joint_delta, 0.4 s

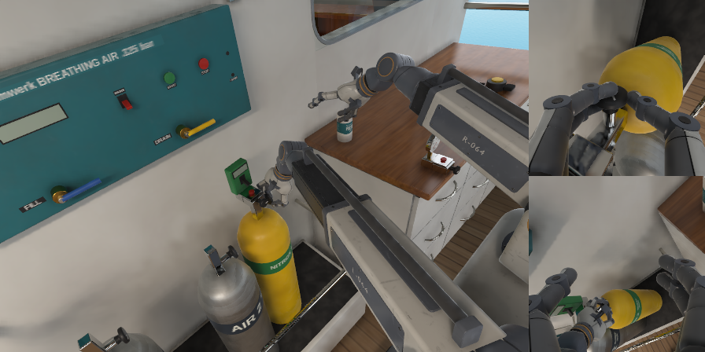R joints 18 102 18 24 -56 108, 646 -276 267, 77 10 -63, -37 -73 -58, 93, tips 0 -56 146, 12 55 146, -12 55 147. L joints -24 83 177 -20 -63 38, 697 -37 33, 43 15 -89, -89 -11 -45, 16, tips 0 19 144, 12 -7 142, -12 -22 146. Torso joints 678. Camera 89 346 715, 66 -41 -63, -63 -76 -17

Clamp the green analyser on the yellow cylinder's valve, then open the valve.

R500500500500500500501t500500500i500501501m500501500 L534529559613343409485t500493497i500499501m500508498
